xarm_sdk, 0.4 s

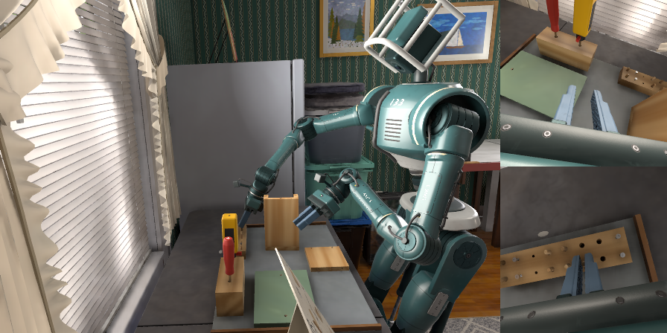R 597 -175 818, 46 -1 -89, -2 -100 0, 6. L 412 85 916, 80 19 -58, 20 -98 -4, 25. Base. Camera 555 1122 1351, 0 -97 -23, -100 1 -4
right.set_servo_cartesian([596.6, -175.0, 817.5, -179.9, -27.4, -1.1])
right.set_gripper_position(47)
left.set_servo_cartesian([411.9, 84.7, 916.3, -175.9, -54.7, 8.1])
left.set_gripper_position(190)
base.move(0.0, 0.0, 0.0)

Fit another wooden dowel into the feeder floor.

right.set_servo_cartesian([591.4, -170.8, 877.9, -179.8, -27.1, 1.5])
right.set_gripper_position(3)
left.set_servo_cartesian([495.8, 36.1, 875.5, -174.9, -42.2, -10.5])
left.set_gripper_position(167)
base.move(-0.1, -0.1, 0.0)
